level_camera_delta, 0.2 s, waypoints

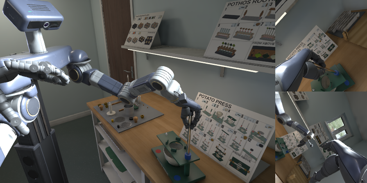R -195 136 308, 70 71 10, 49 -58 65, 96, tips 15 -12 123, 21 106 124, 4 106 125, -13 107 122, -28 104 102. L 186 390 591, -1 100 0, -96 -1 -27, 2, tips 14 -39 124, 23 -52 125, 6 -60 125, -10 -40 63, -21 -39 57. Base. Camera 675, -2 37 93, 100 6 0

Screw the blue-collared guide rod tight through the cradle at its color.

R500500500 L500500500501491499498t503490497i499503499m500506498r500501498l501500498 B500500500
